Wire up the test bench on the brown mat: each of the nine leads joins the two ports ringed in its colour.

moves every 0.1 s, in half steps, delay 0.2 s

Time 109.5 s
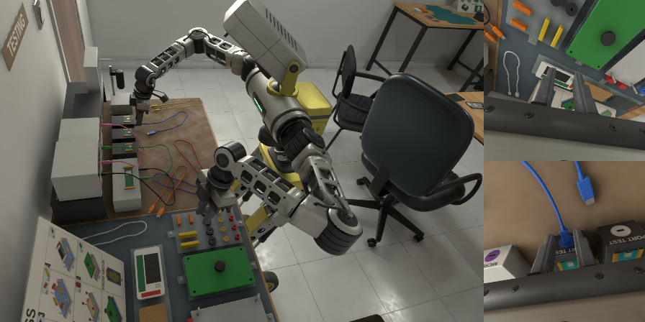C543 R429715522482598495529500404028e482646581 L505681385478597486554500416026e577636353

R540488488496484508500
R555508480494480510500
R567516475494478510500
R557516480496482508500
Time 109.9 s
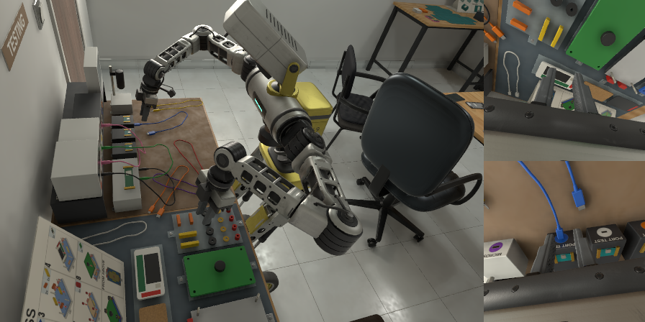C543 R436709521477597491538500408028e486644586 L505681385478597486554500416026e577636353

R538510489496490506500
R516506495498496502500
R506502498
hold
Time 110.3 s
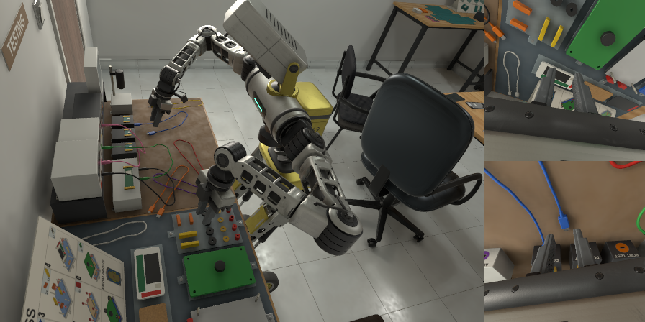C543 R446711517473595485548500412028e491646590 L505681385478597486554500416026e577636353

hold
R494514498500498500500
R490528496500496500500
R490540496500496500500
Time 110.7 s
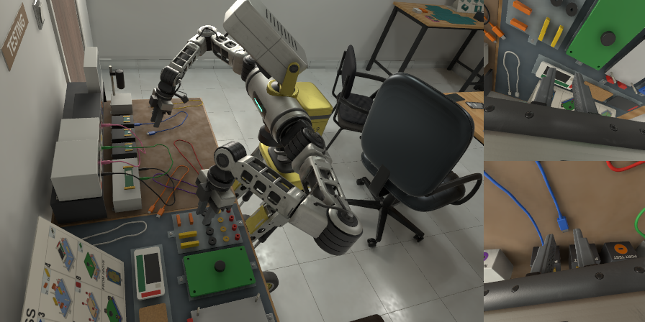C543 R447712517473595485548500412028e491646590 L505681385478597486554500416026e577636353

R490544496500496500500
R494540498
R496532500
R500518500
